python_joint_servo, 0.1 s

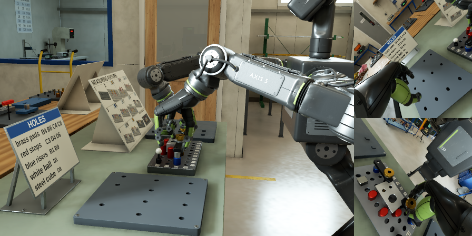R joints 102 -23 -127 29 146 -115 -156, 449 64 85, 0 0 -100, -91 -40 0, 27, tips 15 24 125, 24 66 126, 6 67 126, -10 41 66, -22 39 60. L joints 82 89 -65 117 85 -71 20, 422 385 156, 0 0 -100, -99 17 0, 28, tips 15 -17 124, 15 -77 125, 6 -43 75, -10 -40 66, -22 -39 60. Torso joints 407. Base. Camera 296 1172 399, 14 -96 -22, -99 -15 2
right.servo_j([1.776, -0.407, -2.217, 0.509, 2.549, -2.013, -2.729])
right.gripper.move(0.027)
right.move_thumb(0.015, 0.024, 0.125)
right.move_index(0.024, 0.066, 0.126)
right.move_middle(0.006, 0.067, 0.126)
right.move_ring(-0.010, 0.041, 0.066)
right.move_little(-0.022, 0.039, 0.060)
left.servo_j([1.436, 1.551, -1.133, 2.048, 1.490, -1.231, 0.350])
left.gripper.move(0.028)
left.move_thumb(0.015, -0.017, 0.124)
left.move_index(0.015, -0.077, 0.125)
left.move_middle(0.006, -0.043, 0.075)
left.move_ring(-0.010, -0.040, 0.066)
left.move_little(-0.022, -0.039, 0.060)
torso.move(0.407)
base.move(0.000, 0.000, 0.000)

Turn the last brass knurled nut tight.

right.servo_j([1.761, -0.361, -2.174, 0.516, 2.600, -1.967, -2.534])
right.gripper.move(0.009)
right.move_thumb(0.018, 0.055, 0.114)
right.move_index(0.021, 0.049, 0.120)
right.move_middle(0.006, 0.054, 0.120)
right.move_ring(-0.010, 0.041, 0.063)
right.move_little(-0.021, 0.039, 0.058)
left.servo_j([1.436, 1.550, -1.133, 2.046, 1.490, -1.231, 0.349])
left.move_index(0.016, -0.078, 0.125)
left.move_little(-0.021, -0.039, 0.060)
